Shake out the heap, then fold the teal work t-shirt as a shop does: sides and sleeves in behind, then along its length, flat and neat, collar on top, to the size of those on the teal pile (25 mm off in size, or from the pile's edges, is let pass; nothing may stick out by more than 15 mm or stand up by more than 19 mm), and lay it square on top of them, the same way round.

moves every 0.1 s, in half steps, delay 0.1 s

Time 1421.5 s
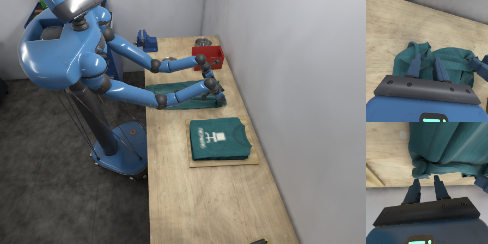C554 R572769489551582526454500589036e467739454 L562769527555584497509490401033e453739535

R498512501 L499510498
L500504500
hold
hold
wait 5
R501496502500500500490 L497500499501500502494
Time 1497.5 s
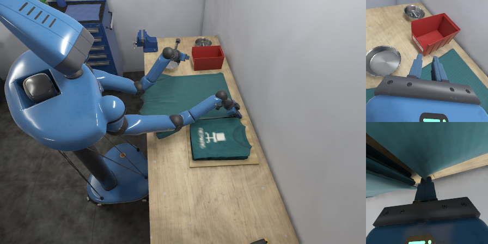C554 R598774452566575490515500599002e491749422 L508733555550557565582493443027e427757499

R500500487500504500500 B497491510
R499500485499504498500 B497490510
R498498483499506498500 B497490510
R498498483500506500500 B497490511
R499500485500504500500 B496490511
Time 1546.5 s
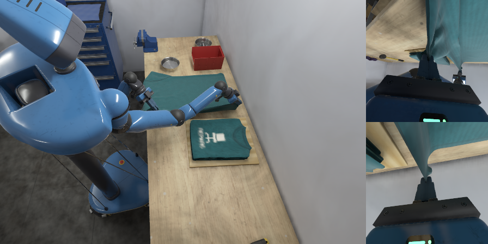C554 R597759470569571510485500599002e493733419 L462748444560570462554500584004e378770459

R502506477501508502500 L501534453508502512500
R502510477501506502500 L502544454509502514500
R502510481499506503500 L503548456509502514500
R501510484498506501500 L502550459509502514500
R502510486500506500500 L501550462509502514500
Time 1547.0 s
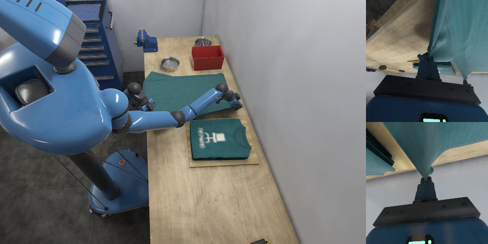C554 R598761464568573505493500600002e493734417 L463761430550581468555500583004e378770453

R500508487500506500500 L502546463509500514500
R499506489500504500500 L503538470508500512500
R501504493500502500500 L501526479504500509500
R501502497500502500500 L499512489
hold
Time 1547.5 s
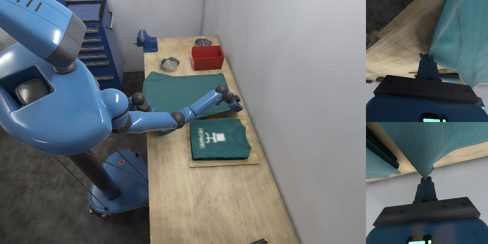C554 R598763461568573503496500600002e493735416 L464770423542587472555500583004e379770451

L500500500
hold
hold
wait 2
R500498500 L496490506498502496500
R499496503500498500500 L496482515497502495500
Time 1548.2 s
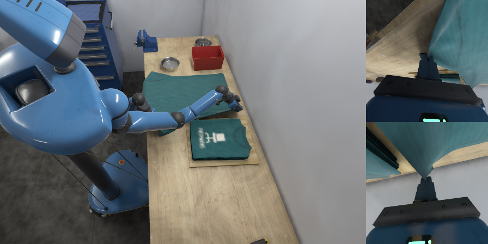C554 R598763461568573503496500600002e493735416 L464770423542586472555500583004e379770451

R499496507500496500500 L496472524494500492500
R498496510500496500500 L495464531492500488500
R499494512500496500500 L495464536492500488500
R497492512500494500500 L495464536493500490500
R498490514500494500500 L495462536495500489500
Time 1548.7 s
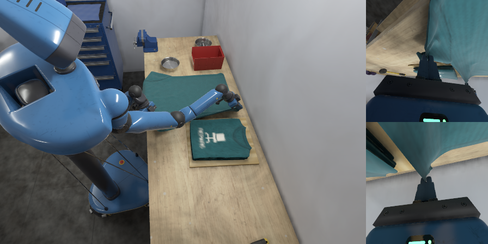C554 R598762464568573505493500600002e493734417 L463762431550580467556500583004e377771453

R498490514501494497500 L496462538495498489500
R499488516501494497500 L496464538494498492500
R498490519499494498500 L494466538494498492500
R499490521500492500500 L495472540494498492500
R497490521502492499500 L494478543494500492500
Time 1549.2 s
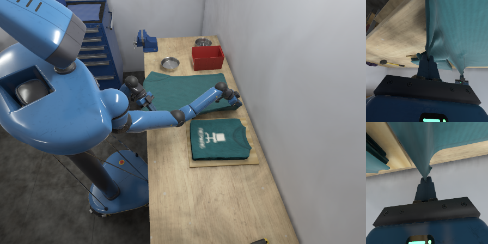C554 R598759468569572509486500599002e493733418 L461752442557573463555500584004e378770457

R498490523501490497500 L496480546495500489500
R497492526501490497500 L494482547495500489500
R495494527501490497500 L492486548494500492500
R494496529501488497500 L495492549494500492500
R495500531499488498500 L495500549496500493500
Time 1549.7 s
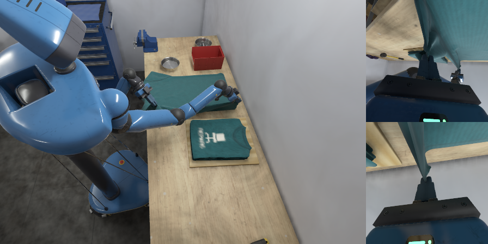C554 R597757475569571516477500597002e493732420 L460747455563566459555500584004e376771461

R495504531499490498500 L495504549497498495500
R495506531501490497500 L495510549
R497508530503490496500 L494516547
R497512530502490499500 L493522546501500502500
R496516529502490499500 L492528544504498505500
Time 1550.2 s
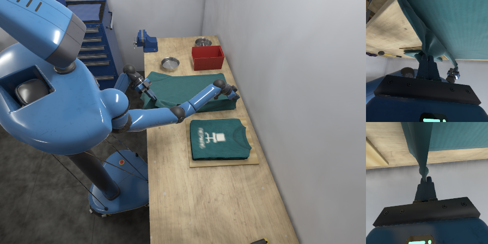C554 R596759484568569523468500595002e492730422 L458750468565563458554500584004e373771464

R495518527501490497500 L494532543506498508500
R495520527501490497500 L493534541506498508500
R497520526501490497500 L492536539506496508500
R496522524501490497500 L493538537505496511500
R495524522502490499500 L495540536505496511500
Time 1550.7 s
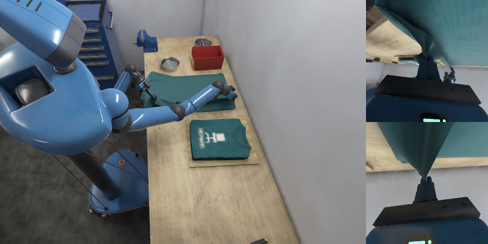C554 R595765492567568530459500591002e492728424 L456759480562569462552500585004e372771465

R494528521502492499500 L495540536507496510500
R496530520501492497500 L493542532507494510500
R497528517501492497500 L494542529507494510500
R497522512501494497500 L497534521507496510500
R497516508501496497500 L498524514504498509500
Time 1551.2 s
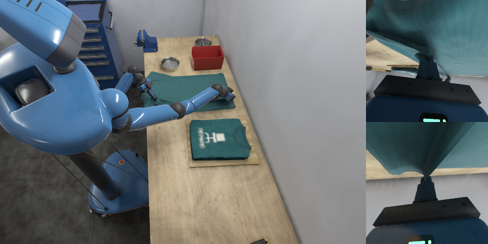C554 R594773497566566536452500588002e493726426 L455771489556577469549500587004e371771466

R497508504 L499514507
hold
hold
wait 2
R500502500500498500500 L499502503
R499504503 L498506505503500501500
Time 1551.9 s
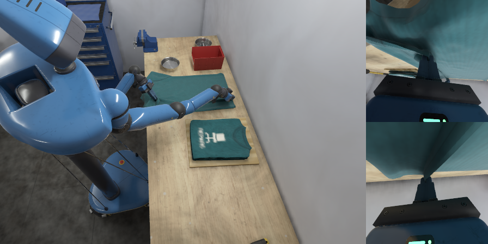C554 R593774498566566537451500587002e493725426 L455773490554579470548500588004e372771466

R499504503501498502500 L498508505
R499504503501496502500 L497508504501500502500
hold
hold
hold
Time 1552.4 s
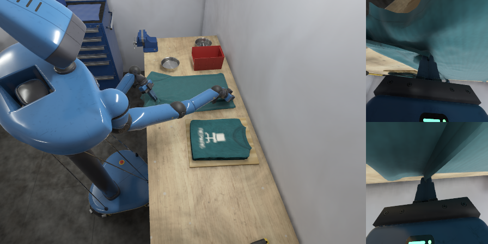C554 R593775498565566539449499586002e494724426 L455775491553580471548500588004e371771466

hold
hold
hold
R500500500500500500526 L500500500500500500524
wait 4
L500498500
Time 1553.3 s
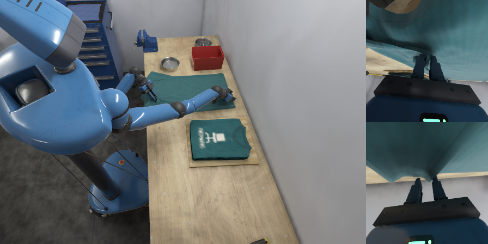C554 R593775498565566538449499586028e494724426 L455775491553580471548500588025e371771466

hold
hold
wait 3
R497480499 L498484501499498498500
R496460495499500498500 L498468501498496496500
R490442489 L498458501497492495500
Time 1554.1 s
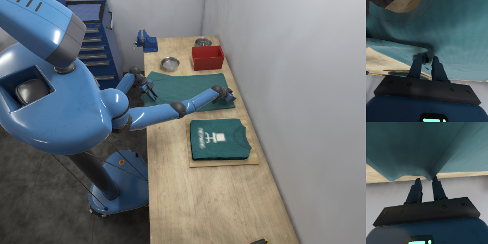C554 R593774498565566538449500586028e493725426 L455774492554579471548500588028e372771466

R487430482498502501500 L497454499496488497500
R482426469497502504500 L498458492498482501500
R478430460497500504500 L499464485501476502500
R475436450498500505500 L497474479502474504500
R473440444498500505500 L498480477503474505500
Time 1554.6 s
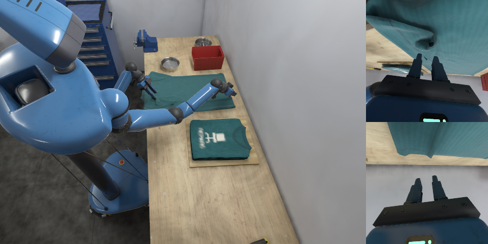C554 R589756492564567537450501586028e490734422 L454763490558578478535500594028e373770467

R472446442496500506500 L500486478501474506500
R469450442496500506500 L498490479501472506500
R468456438495500507500 L498494477501472506500
R465462437495500507500 L498496477502472508500
R469472446496502506500 L499498480501476506500
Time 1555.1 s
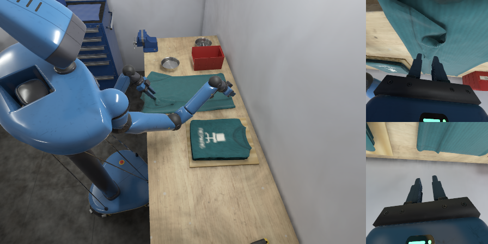C554 R580741476560571535449500586028e489740416 L454759484557582495509500600028e373771463

R478482460498502505500 L499498485500484504500
R489492478 L499500494499492503500
R497498495498500501500
hold
hold
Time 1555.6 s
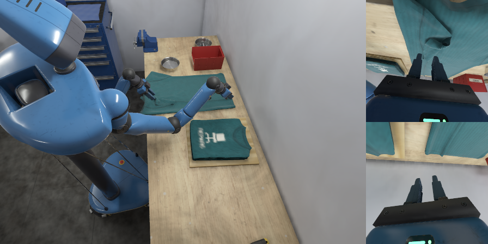C554 R575737467558574534450500586028e488742413 L454759481554584503495500600028e374771461

L499498498
R501490497e500492500 L499490498e500492500
R502478499e500478500 L500478500e500478500
R500464500e500464500 L500464500e500464500
R498452501e503456501 L500452500e505458502
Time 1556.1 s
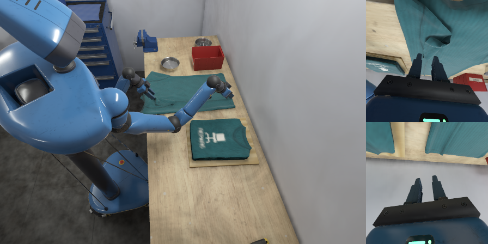C554 R576734467558574533450500587028e488740413 L454756481554584502496500600028e374769461

R497446499e504452503 L499446498e508456503
R499450498e503454501 L499450498e505456502
R500456500e500456500 L500456500e500458500
R500460500e500460500 L500460500e499460498
R500462500e500460500 L500460500e500460500
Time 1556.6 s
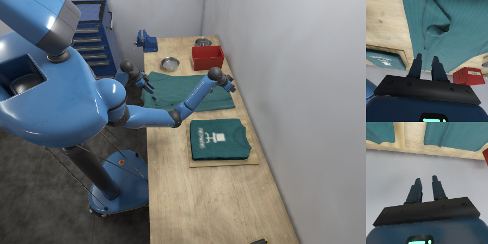C554 R575720467558574533450500587028e489725413 L454742481554584502496500600028e376754461

R500460500e500460500 L500460500e500460500
R500458500e500460500 L500458500e500460500
R499464498e497462499 L500464500e495460498
R499476498e496470495 L500476500e487468495
hold
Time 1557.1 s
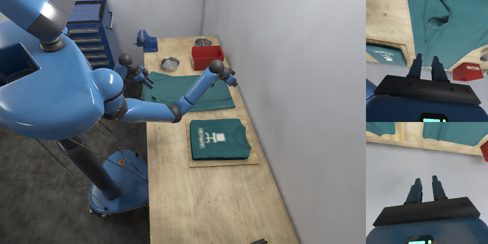C554 R576710467558574533450500587028e489716413 L454732481554584502496500600028e375745461

hold
hold
L500498500
hold
L500500500500502500500
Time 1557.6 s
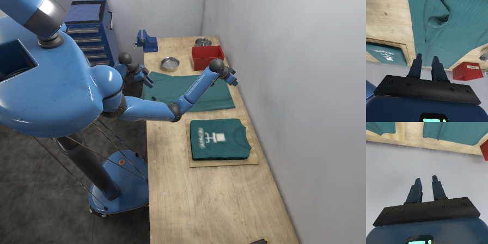C554 R576709467558574533450500587028e488714413 L454731481554584502496500600028e374743461

L501506502500508500500
L503512505500516500504
L504520507500526500500
L506526508500532500506
L507528510500534500500
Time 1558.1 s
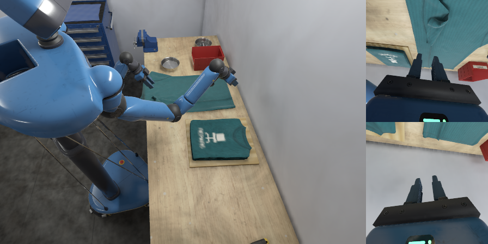C554 R576709467558574533450500587028e488714413 L454734482554584496508500600032e373743462

L507528510502534499503
L506528508500534500500
L505530506500534500500
L506530508500532500500
L506532508500532500504
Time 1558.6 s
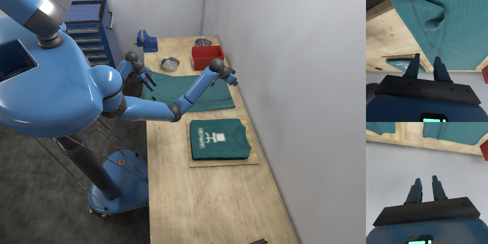C554 R576709467558574533450500587028e488714413 L456743484550584478540500592037e374743464

L504532509500534500500
L504534507500534500500
L505534506503532501500
L505536506503534501504
L505536506500534500500
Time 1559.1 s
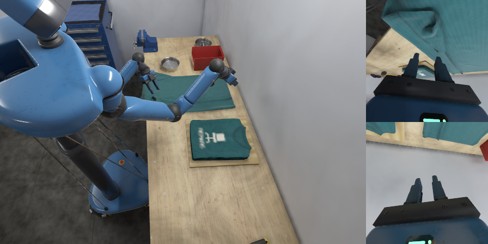C554 R576709467558574533450500587028e488714413 L458752486540584464567500575041e377742468

L506536508500532500500
L504538509503532501500
L504538507503532501500
L502530504501526502500
L502518504500516500503
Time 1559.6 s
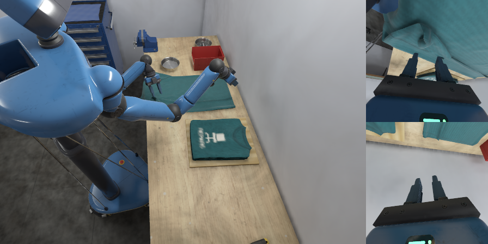C554 R576709467558574533450500587028e488714413 L459763488526585454587500549045e382740472

L501508502
L500502500
hold
hold
hold
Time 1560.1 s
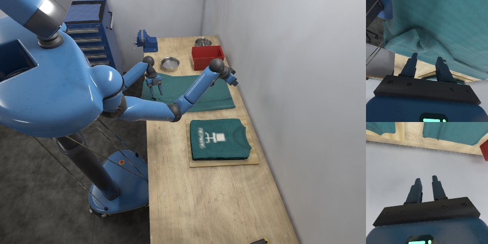C554 R576709467558574533450500587028e488714413 L460765489523585452590500543048e384739473

hold
L497500490500502500497
L497502479500502500491
L495508471
L493512468501500502489
L494516474
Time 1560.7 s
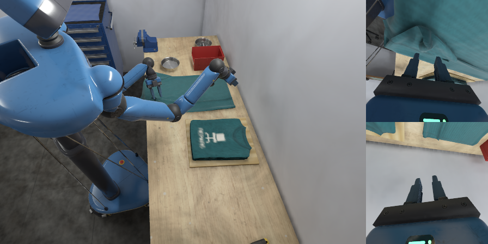C554 R576709467558574533450500587028e488714413 L459766485523585452591500542039e382740471

L498520481500500500500
L498524487
L498530492
L500530496
L499522498
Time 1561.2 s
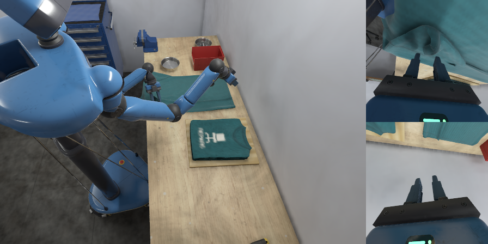C554 R576709467558574533450500587028e488714413 L458773480522585452591500542036e379742468

L500510500
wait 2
L500500500500500500490
L500500500500500500490
L500498500500500500490
hold
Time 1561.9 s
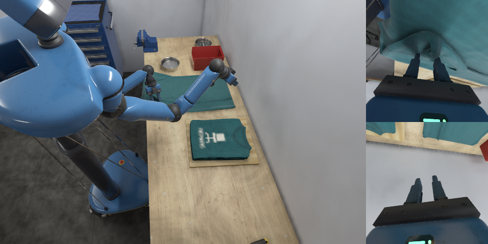C554 R576709467558574533450500587028e488714413 L459776480522585452591500542036e379742467

L497500499500500500492
hold
L500500500
hold
hold
L500498500500500500491
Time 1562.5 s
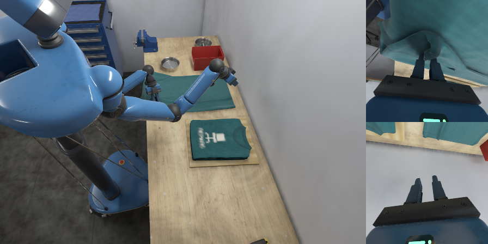C554 R576709467558574533450500587028e488714413 L458776480522585452591500542018e379742467

L500498500500500500491
L500500500500500500495
hold
hold
hold
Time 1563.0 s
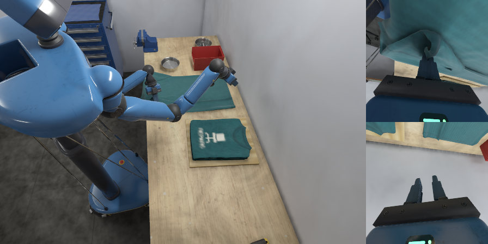C554 R576709467558574533450500587028e488714413 L459776480522585452591500542003e379742467

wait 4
L500488504
L502478508499498498500
L503476510499496498500
L503476512499496498500
L503474512497496499500
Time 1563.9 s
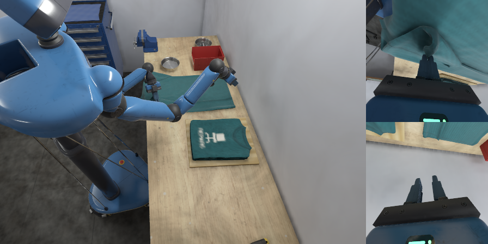C554 R576709467558574533450500587028e488714413 L459772482524585452590500544003e379741468

L503478510
L501486506
hold
hold
hold
L502496508499498498500
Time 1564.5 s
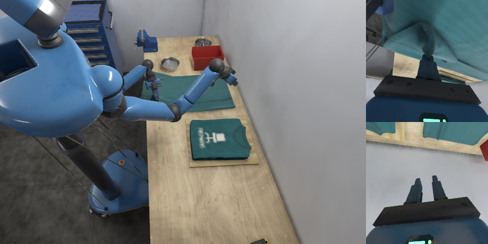C554 R576709467558574533450500587028e488714413 L459768484525584452589500545003e381741470

L504492518499494498500
L508492530499492498500
L510494535497490499500
L512496539497490499500
L510502539499490498500
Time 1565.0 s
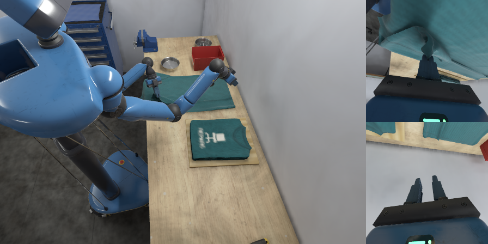C554 R576709467558574533450500587028e488714413 L461766489528583452586500550003e382740473

L509510538499488498500
L509516538499490498500
L509520536499492498500
L508522530499492498500
L506522522499492498500
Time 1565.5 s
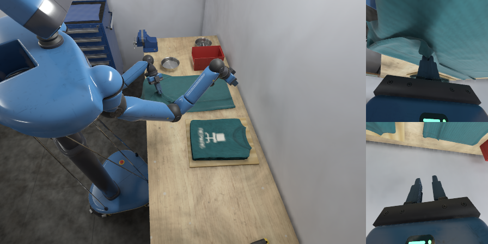C554 R576709467558574533450500587028e488714413 L464770500534582453582500558003e384738477

L505516515
L502508508499498498500
hold
hold
hold
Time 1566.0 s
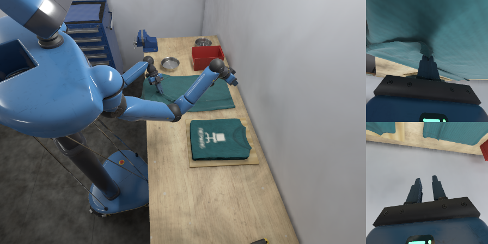C554 R576709467558574533450500587028e488714413 L465773504536581453579499561003e384738478

hold
L499502507498498501500
L497504517497496499500
L497504521496496497500
L496504520496496497500
L499502512
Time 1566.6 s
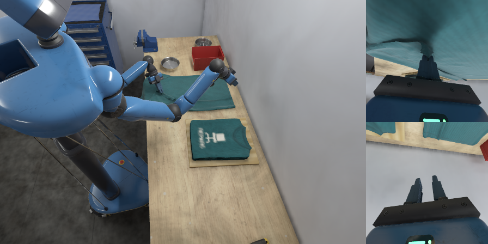C554 R576709467558574533450500587028e488714413 L465774507538579453578500562003e385737480

hold
hold
hold
hold
L498500501
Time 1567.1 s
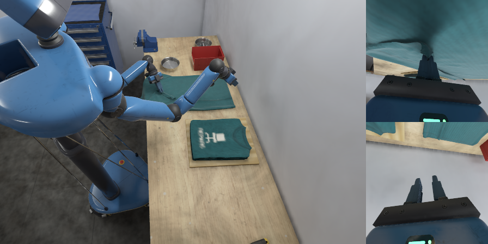C554 R576709467558574533450500587028e488714413 L464775508539579452578500563003e385737481

L498500501500500500527
hold
hold
hold
hold
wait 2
